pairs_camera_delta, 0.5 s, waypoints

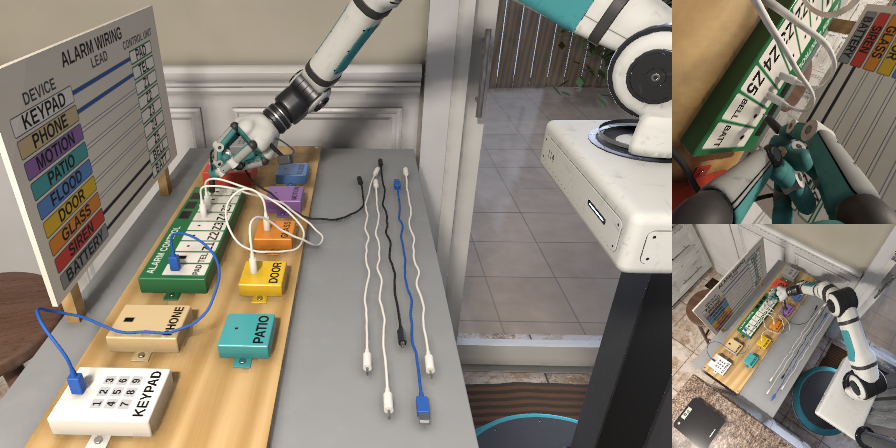R -240 -102 1078, -74 67 -7, -67 -74 -5, 16, tips 0 32 89, 6 -4 143, -4 -9 126, -6 3 143, 17 4 104. Base. Camera 1377, -1 -87 -49

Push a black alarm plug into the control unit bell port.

position x=-1 y=+2 z=+0 rotation rx=+4.1 ry=+2.0 rz=-3.7 grip=+5 thumb thumb_x=+0 thumb_y=-4 thumb_z=+11 index index_x=-13 index_y=+7 index_z=-10 middle middle_x=-9 middle_y=-8 middle_z=-14 ring ring_x=+11 ring_y=-9 ring_z=-9 little little_x=+3 little_y=+2 little_z=-10 | base forward=+0 left=+1 turn_left=+0.0
